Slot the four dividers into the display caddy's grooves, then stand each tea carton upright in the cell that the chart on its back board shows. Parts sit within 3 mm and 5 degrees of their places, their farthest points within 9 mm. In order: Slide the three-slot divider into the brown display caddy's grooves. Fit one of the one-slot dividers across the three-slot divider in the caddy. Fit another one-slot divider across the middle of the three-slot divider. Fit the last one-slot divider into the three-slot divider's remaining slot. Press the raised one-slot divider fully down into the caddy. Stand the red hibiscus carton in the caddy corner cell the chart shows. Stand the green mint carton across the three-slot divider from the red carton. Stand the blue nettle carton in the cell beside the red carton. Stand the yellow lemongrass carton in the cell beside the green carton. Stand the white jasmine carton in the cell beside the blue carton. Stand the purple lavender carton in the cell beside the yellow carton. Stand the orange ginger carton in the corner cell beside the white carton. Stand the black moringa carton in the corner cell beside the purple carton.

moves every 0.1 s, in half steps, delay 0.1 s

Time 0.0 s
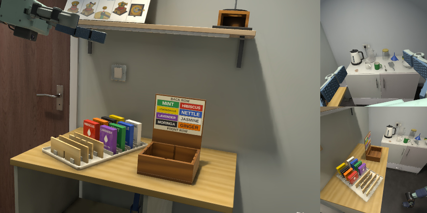C512 R465493404597515481484484403138e359470339

hold
B504499500
B515497500
B529494500
B542492500
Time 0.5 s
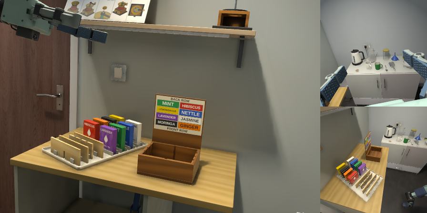C512 R466493410597515482484484403138e360471345

B551490500
B556489500
B557489500
B555489500
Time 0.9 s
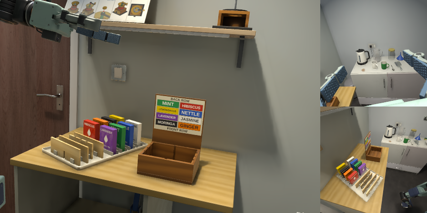C512 R472493434597515481484484403138e365470369

B548491500
B537493500
B524495500
B510498500
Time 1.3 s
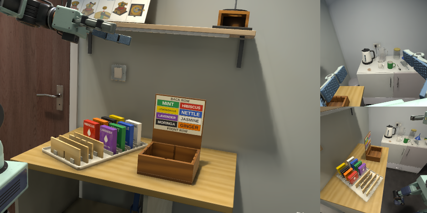C512 R476493452597515481484483403138e369470386

hold
hold
hold
hold
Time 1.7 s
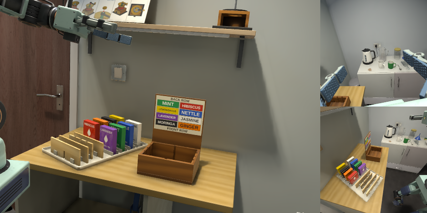C512 R476493451597515481484484403138e369470386

hold
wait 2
R500504506503498500500
R496510514506496503500
R493516525511494506500
